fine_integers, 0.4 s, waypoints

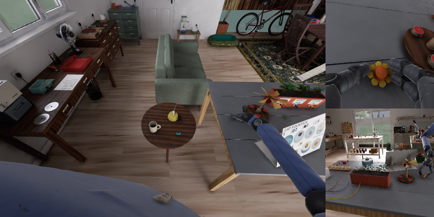R 1065 -171 821, 70 6 -71, 26 -95 18, 38, tips 0 -31 176, 15 26 177, -15 33 178. Base. Camera 126 35 1713, 56 35 -75, 52 -86 -1
106536,-17051,82052,27993,4877,11706,3764,0,-3059,17597,1517,2617,17714,-1517,3293,17825,0,0,0

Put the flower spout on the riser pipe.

106511,-17005,85597,28026,4908,11762,2398,0,-2859,17602,1517,2763,17760,-1517,2586,17724,-19,37,1
